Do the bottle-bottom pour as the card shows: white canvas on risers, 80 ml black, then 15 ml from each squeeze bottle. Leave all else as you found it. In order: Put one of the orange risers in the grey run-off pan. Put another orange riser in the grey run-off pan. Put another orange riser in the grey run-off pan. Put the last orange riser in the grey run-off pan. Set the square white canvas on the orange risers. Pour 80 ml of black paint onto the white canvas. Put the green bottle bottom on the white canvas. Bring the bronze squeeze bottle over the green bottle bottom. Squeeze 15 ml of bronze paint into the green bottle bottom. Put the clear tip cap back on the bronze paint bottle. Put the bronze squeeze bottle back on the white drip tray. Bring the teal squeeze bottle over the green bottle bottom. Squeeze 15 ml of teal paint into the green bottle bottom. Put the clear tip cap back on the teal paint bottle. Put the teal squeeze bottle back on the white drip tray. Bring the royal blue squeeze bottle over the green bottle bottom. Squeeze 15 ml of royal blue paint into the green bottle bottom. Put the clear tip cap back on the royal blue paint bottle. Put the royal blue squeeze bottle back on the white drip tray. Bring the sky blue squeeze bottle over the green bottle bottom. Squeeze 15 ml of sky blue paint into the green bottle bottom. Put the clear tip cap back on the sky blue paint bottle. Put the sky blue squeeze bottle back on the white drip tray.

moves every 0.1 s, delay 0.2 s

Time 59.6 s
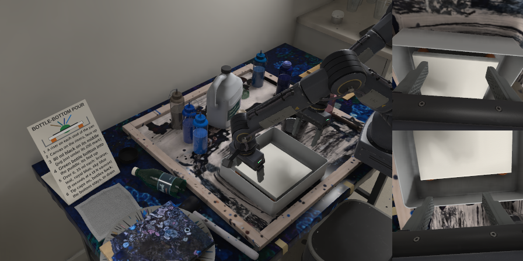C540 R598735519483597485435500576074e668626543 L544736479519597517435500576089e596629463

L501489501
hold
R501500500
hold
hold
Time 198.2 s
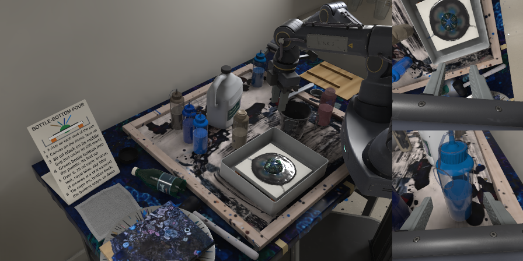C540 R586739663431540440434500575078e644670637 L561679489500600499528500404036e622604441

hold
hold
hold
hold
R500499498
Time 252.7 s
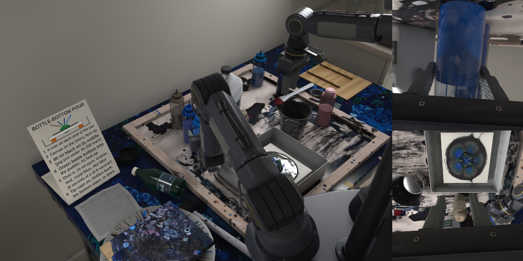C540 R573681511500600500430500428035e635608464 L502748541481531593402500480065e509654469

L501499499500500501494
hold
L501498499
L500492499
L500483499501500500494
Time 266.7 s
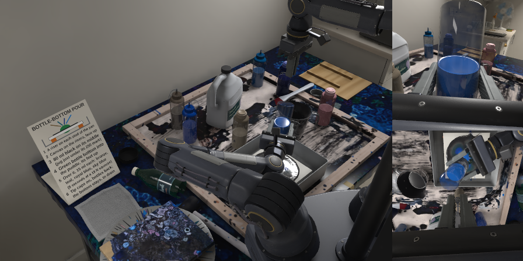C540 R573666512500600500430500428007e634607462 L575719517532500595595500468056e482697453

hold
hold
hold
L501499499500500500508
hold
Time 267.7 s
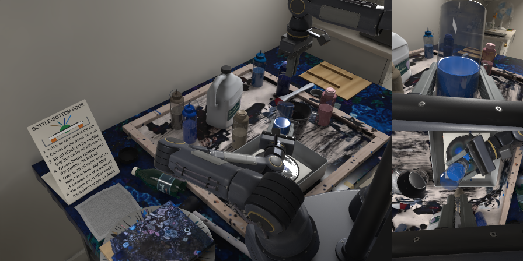C540 R573666512500600500430500428007e634607462 L575719517532500595595506468057e483694454

L501499500516500549500
L501498499517500551500
L501498499517500549500
L500498499517500550500
L500499500516499549500
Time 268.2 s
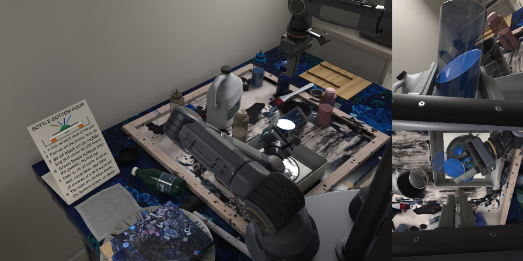C540 R573666512500600500430500428007e634607462 L575719517533500595542590486057e495671465

L501499499517500550500
L501499499517500550500e537470511
L500499499516499549500
L501499500517499550500
L501499500517500549500
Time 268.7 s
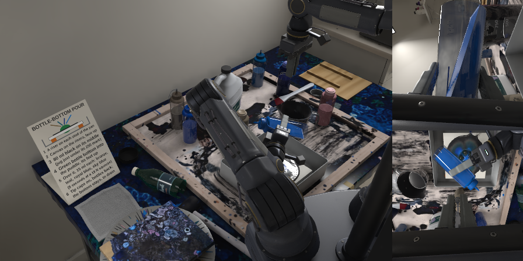C540 R573666512500600500430500428007e634607462 L575719517532500595462591513057e513655471

L501498499517500550500
L500498499516500549500
L500499499515500545500
L500499499510500529500
hold
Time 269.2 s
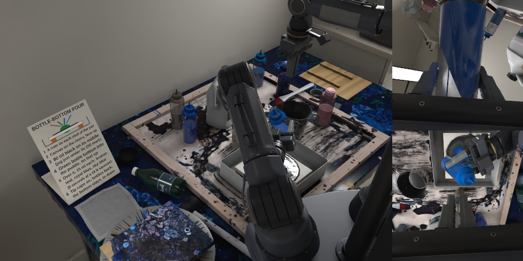C540 R573666512500600500430500428007e634607462 L575719517533500595406509533057e533645473

hold
hold
hold
hold
R500499499500500500504 L501501499495500502504
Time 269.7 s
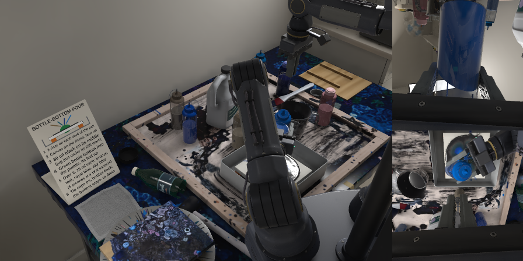C540 R573666512500600500430500428007e634607462 L575719517533500595405500533057e535644473

R500502499 L500502499490500504500
R500518498 L500502499487500504500
R500534498 L500502498487500504500
R501541499 L500502498487500505500
R501540499 L500502498488500504504
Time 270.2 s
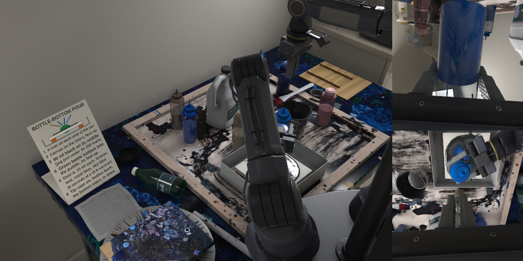C540 R573672512500600500430500428007e634607463 L575720517532516593405500532056e534634467

R500524499 L501500499493500502500
R500507499 L500499499
hold
hold
hold
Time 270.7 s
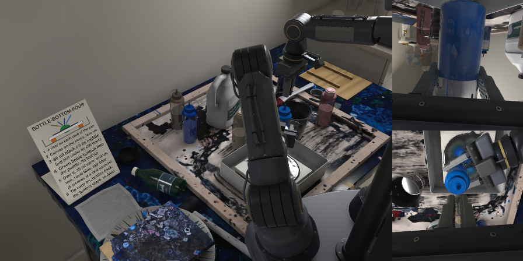C540 R573685512500600500430500428007e634608465 L575721517531531590405500533056e534628462

R500510499500500500490
R500520499
R500520499
R500512499
R500508498
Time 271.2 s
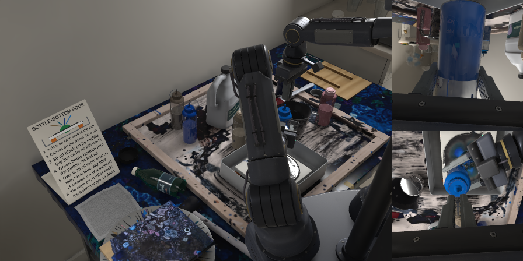C540 R573691512500600500430500428007e633609467 L575721517531530590405500533056e534628462

R500506498
R501506499
R501505499
R500505499
R500506499
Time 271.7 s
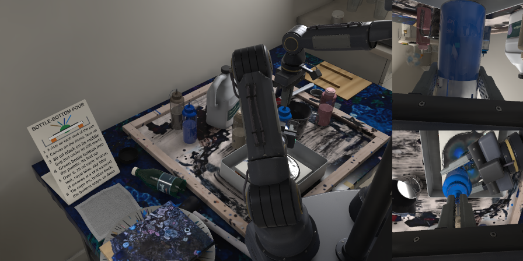C540 R573695512500600500430500428007e632610467 L575721517531531590405500533056e534628462

R501507499
R501508498
R501508498
R501506498 L501494499501500500500
R501503499
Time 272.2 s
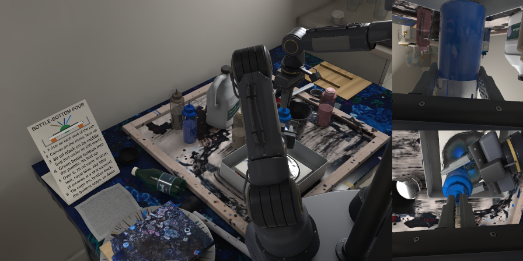C540 R573696512500600500430500428007e632610468 L575722517531531590405500533056e534629463

R500500498
R500497498
R500496498
R500497498
hold
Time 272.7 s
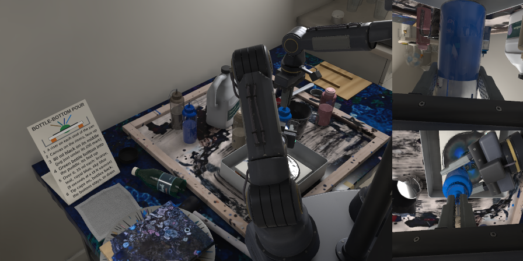C540 R573695512500600500430500428007e632610467 L575721517531530590405500533056e534628462

hold
R500499499500500500529
hold
hold
hold
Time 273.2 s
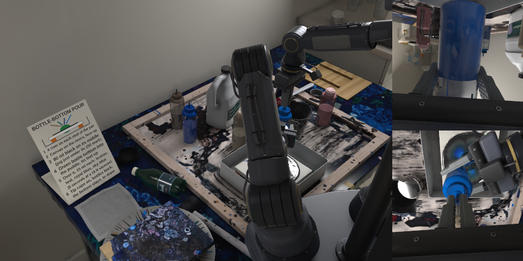C540 R573695512500600500430500428007e632610467 L575721517531530590405500533056e534628462

hold
hold
R500494499
R500485499
R500474498 L489500503500497500500
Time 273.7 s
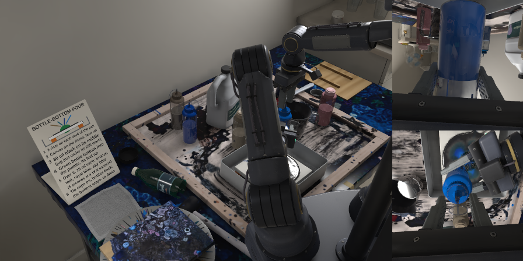C540 R573694512500600500430500428036e632610467 L575721517531531590405500533056e534628462

R501464497 L468502510500493500500
R501468497 L453503515500490500500
R500484498 L448504517500490500500
L449504517500490500500
L448504517500489500500
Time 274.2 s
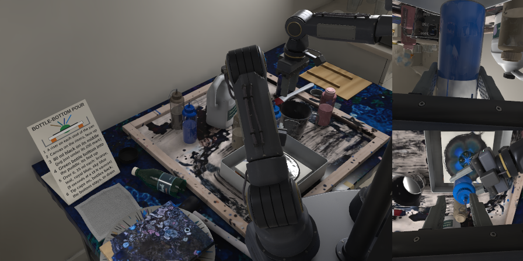C540 R573680511500600500430500428036e634608464 L561722522521531593403500522056e527629462

L449504516500489500500
L450503515500489500500
L449503516500489500500e489505500
L451504515500489500500
L451504515500489501500
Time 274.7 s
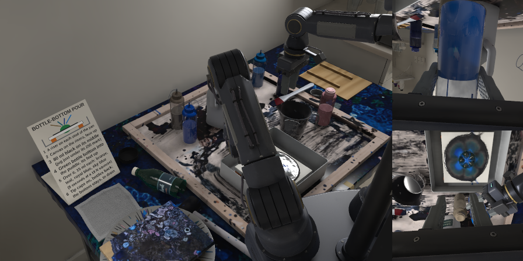C540 R573680511500600500430500428036e634607464 L533725531503531595400500503056e518631460

L450504515500489501500
L455509514501491500500
L463519511500492500500
L477527506500495500500
L489532502
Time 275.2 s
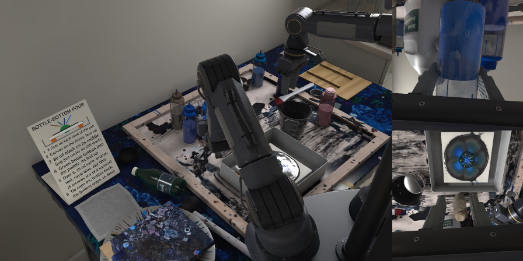C540 R573681511500600500430500428036e634607464 L505731541484531594401500483056e512638463

L498531500500499500500
L501527499
L502518499
L502512498
L501505499
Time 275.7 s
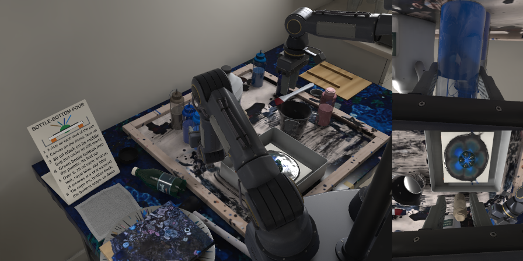C540 R573681511500600500430500428036e634607464 L502747541481531593402500480056e510652469

hold
hold
L501501499500500500522
hold
hold
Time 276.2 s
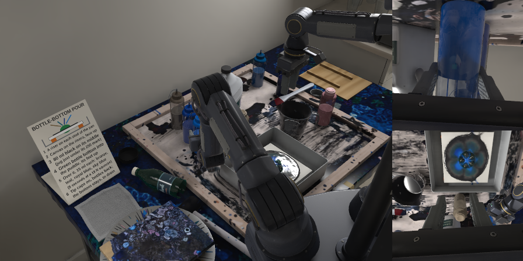C540 R573680511500600500430500428036e634607464 L502748541481531593402500480056e510654470

hold
hold
L500498499
L501496493
L504493483
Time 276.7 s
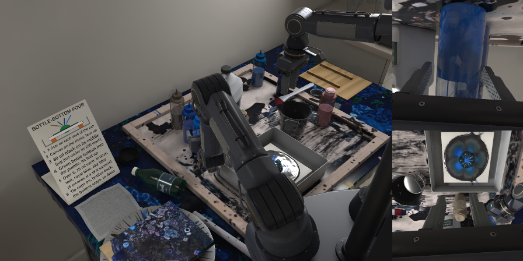C540 R573681511500600500430500428036e634607464 L502749541481531593402500480078e510654470

L506489474
L507486469
L507482467
L507477464
L506480471
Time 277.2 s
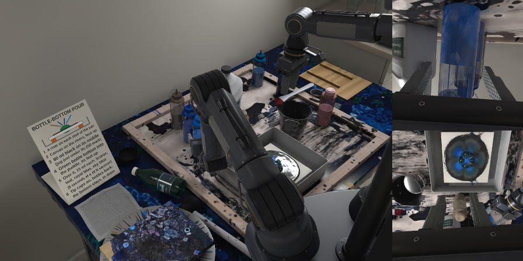C540 R573681511500600500430500428036e634607464 L505744530481531593402500480078e508647466

L504490485
hold
hold
hold
hold
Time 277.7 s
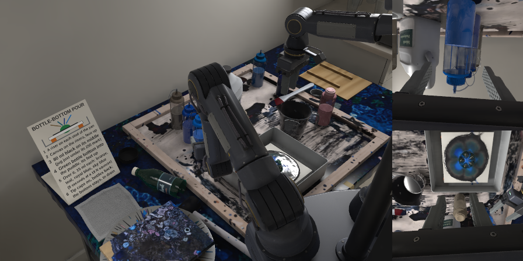C540 R573681511500600500430500428036e634607464 L507738520481531593402500480078e508642463

R506499482500500500515 L503483489
R511499465500500500530 L506467479
R513498457 L508459474
R512499458500500500540 L508461475
R511500459499500500533 L507461476
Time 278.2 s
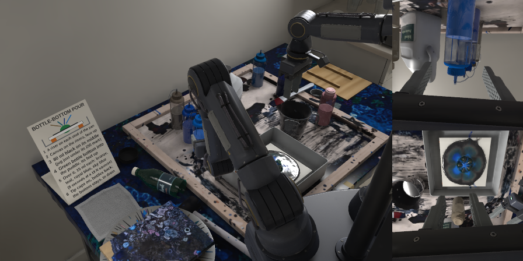C540 R576680499500600501430500428047e640604457 L509726513481531593402500480078e509631455

R510500462 L507461476
R507499476500500500500 L507461475
R504499491 L508461475
L507461476
L507464477
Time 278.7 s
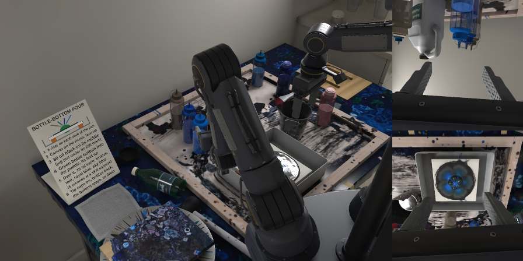C540 R580680485500600500430500428080e648601450 L512708501481531593402500480078e512611431

L505477484
L502492494
R500500500
hold
hold
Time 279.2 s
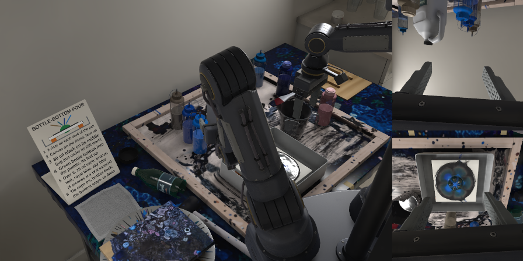C540 R580681485500600500430500429080e647601450 L514696494481531593402500480078e514604413

hold
hold
R501499498
hold
hold
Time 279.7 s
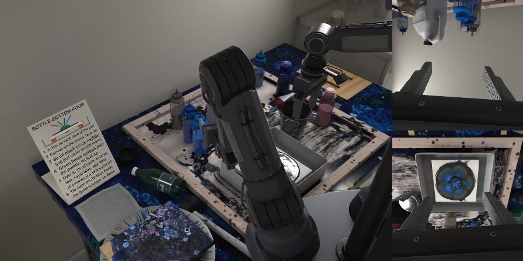C540 R580681484500600500430500428080e648601450 L514696494481531593402500480078e514605414

hold
hold
hold
hold
hold
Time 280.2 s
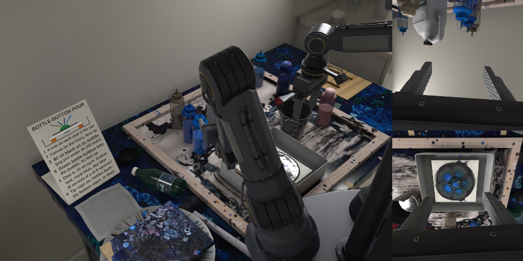C540 R580680484500600500430500428080e648601450 L514696494481531593402500480078e514605414

hold
hold
hold
hold
hold
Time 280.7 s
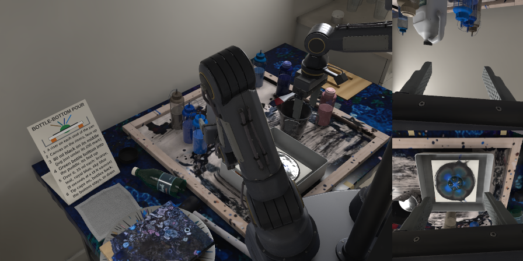C540 R580680484500600500430500428080e648601450 L514696494481531593402500480078e514605414

hold
hold
hold
hold
hold
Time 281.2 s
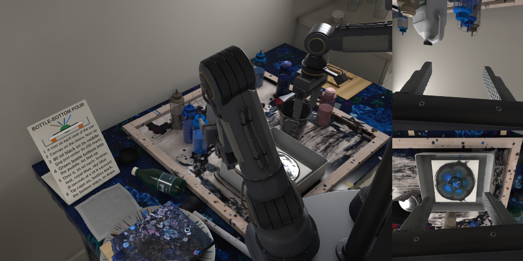C540 R580680484500600500430500428080e648601450 L514696494481531593402500480078e514605414

done
